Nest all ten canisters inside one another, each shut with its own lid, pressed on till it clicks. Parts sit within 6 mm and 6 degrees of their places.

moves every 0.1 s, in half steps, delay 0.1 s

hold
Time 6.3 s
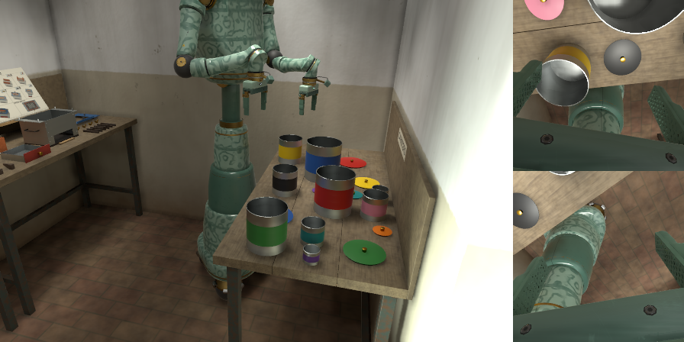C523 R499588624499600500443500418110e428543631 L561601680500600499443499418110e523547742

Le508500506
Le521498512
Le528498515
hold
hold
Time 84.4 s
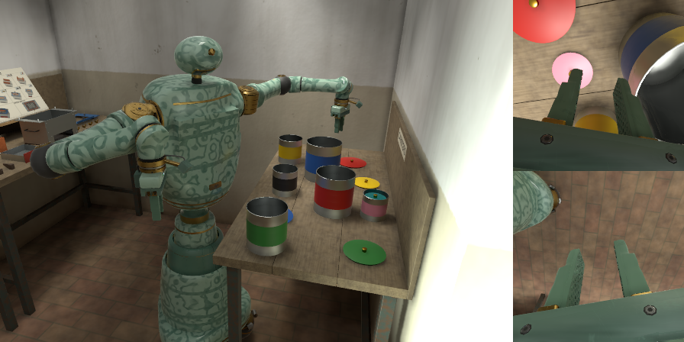C523 R438617460500600500510500400032e369583470 L602626681500600500439500421033e530571692

hold
hold
L492518512500504500500
L485540526500510500500
L478562543500516500500
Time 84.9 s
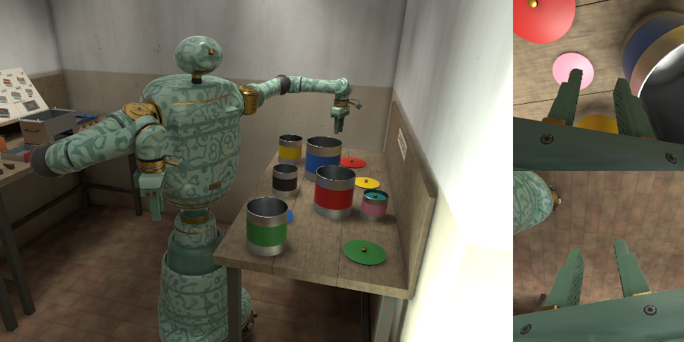C523 R438617460500600500510500400032e369583471 L601630684500600500436500423033e529571693

L474576552500518500500
L472584555500520500500
L472586555500520500500e482522509
L472584555500520500500e483528508
L474578552500520500500
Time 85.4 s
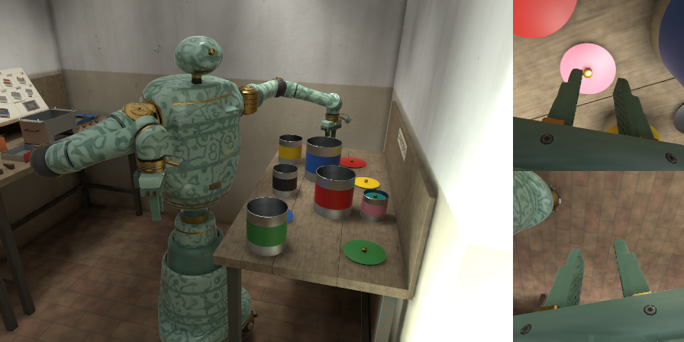C523 R438617460500600500510500400032e369583471 L595650696500600500425500434033e525575696

L479564541500516500500
L484546530501510498500
L491524515501506498500
hold
hold
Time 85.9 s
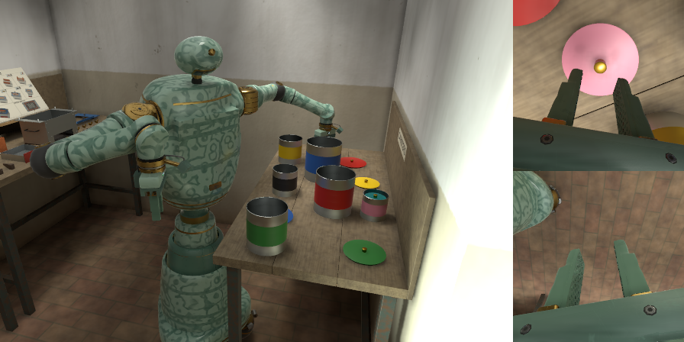C523 R437617460500600500510500400032e369583470 L591663704500600500418500443033e524580696

hold
L500516500
L499534497499500502500
L500542496
L501540498
L501530498
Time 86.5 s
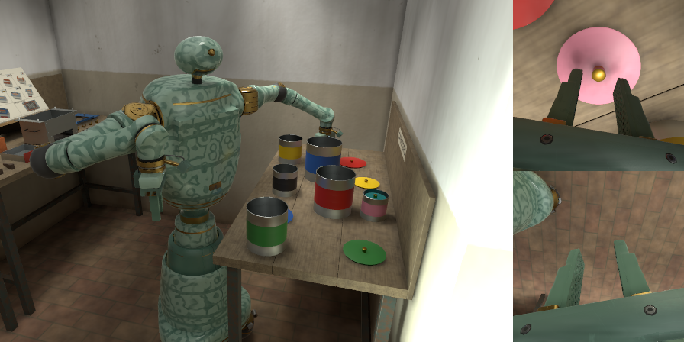C523 R438617460500600500510500400032e369583470 L590668704499600500418499443033e526581695

L500520500
L500510500
hold
hold
L497498501500500500467
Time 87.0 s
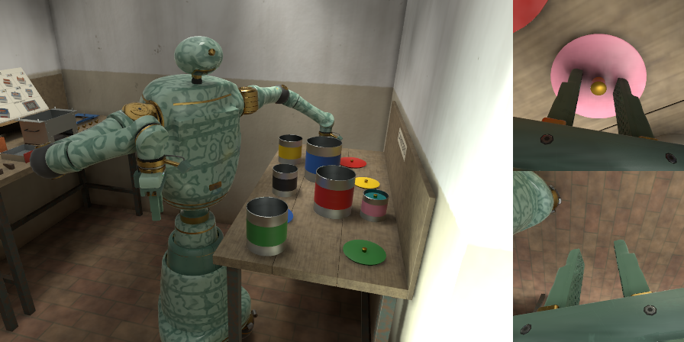C523 R438617460500600500510500400032e369583470 L591673704500600500418500443033e529582693

hold
hold
L500500500
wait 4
L500502500
hold
hold
L512484488
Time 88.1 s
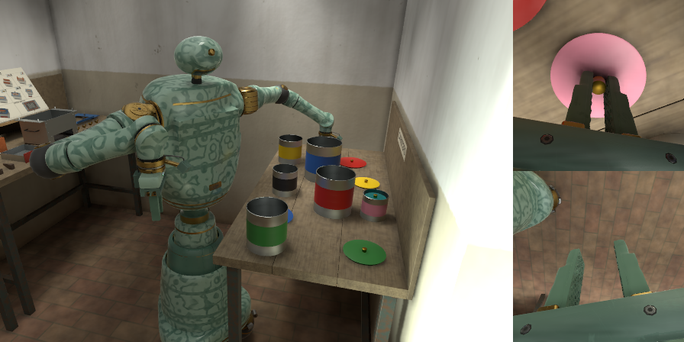C523 R437617460500600500510500400032e369583470 L590673704500600500418500443013e529582693

L527466475
L550462455
L567468437
L576476423
L574480418
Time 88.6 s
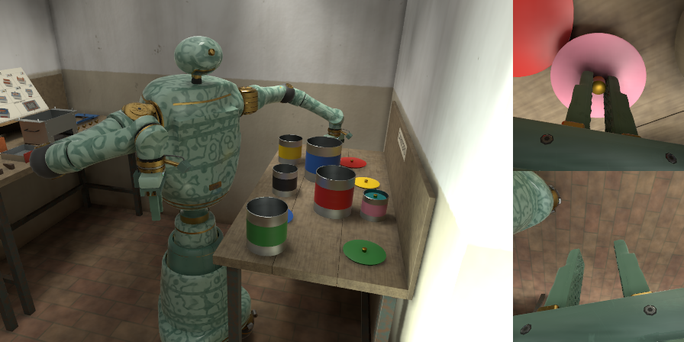C523 R437617460500600500510500400032e369583470 L602666693499600500418499443013e535581689

L571478414501500498500
L567476414
L562478410
L558478405
L550478402
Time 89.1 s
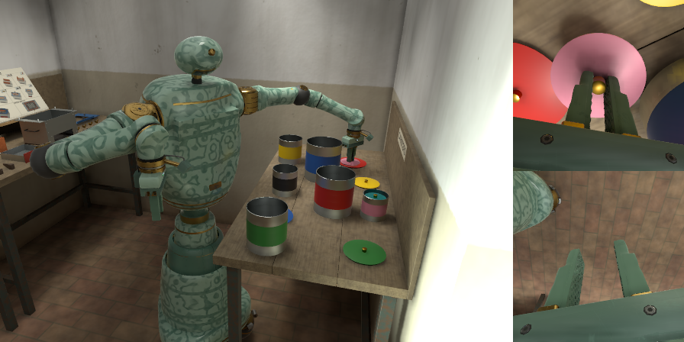C523 R438617460500600500510500400032e369583470 L620660670500600500418500442013e551580674

L545478400
L538478396
L531480395e535490430
L523478394e529486434
L518476391
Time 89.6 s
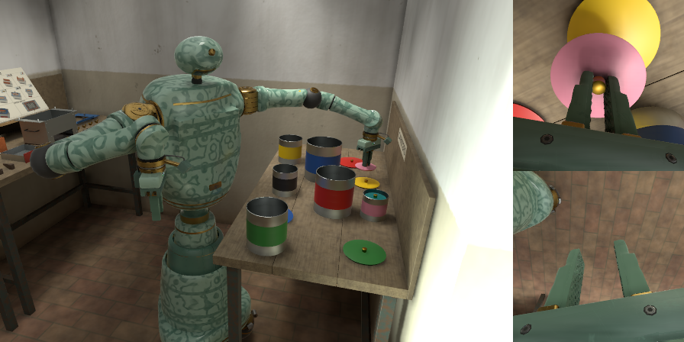C523 R438617460500600500510500400032e369583470 L631654639500600501418500442013e563578653

L510478390
L503478391
L495478392
L489478391
L481478390
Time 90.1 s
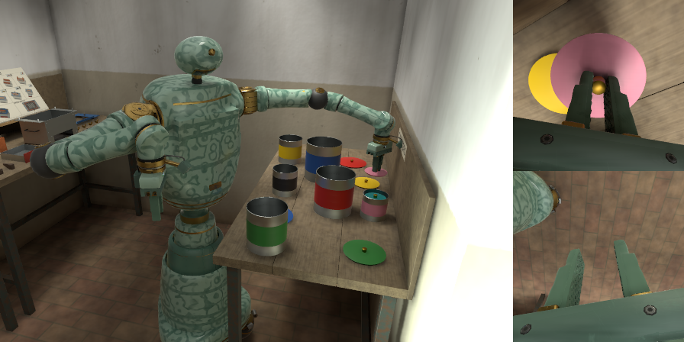C523 R438617460500600500510500400032e369583470 L632649613500600501418500442013e566576641

L476480391
L470482393
L465486395
L462488398
L460490402
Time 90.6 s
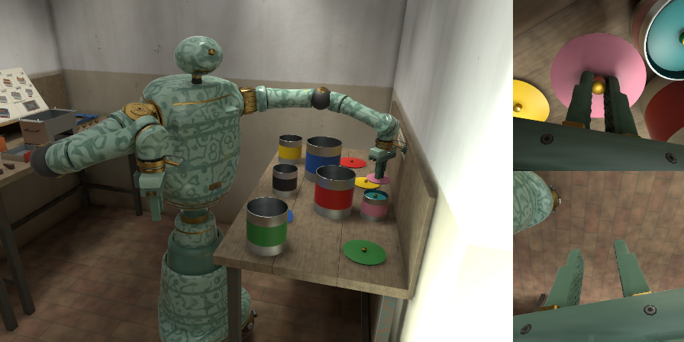C523 R438617460500600500510500400032e369583470 L623645582500600501418501443013e568573625

L464490421
L472492443
L485496471
L493498490
L499500502
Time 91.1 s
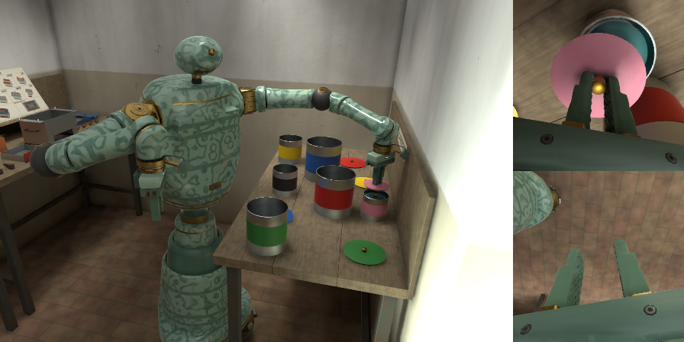C523 R438617460500600500510500400032e369583470 L617643569500600501418500443013e567572619

hold
hold
hold
L499498502
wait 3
L496502485498500499500
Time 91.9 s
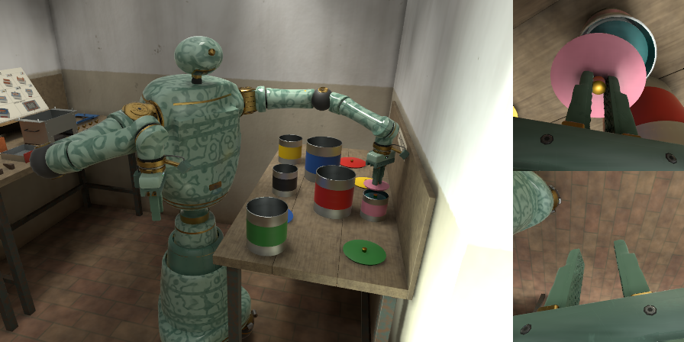C523 R438617460500600500510500400032e369583471 L617643569500600501418500443013e567572619

L494508471
L496518471
L497524483
L498524495
L498522499
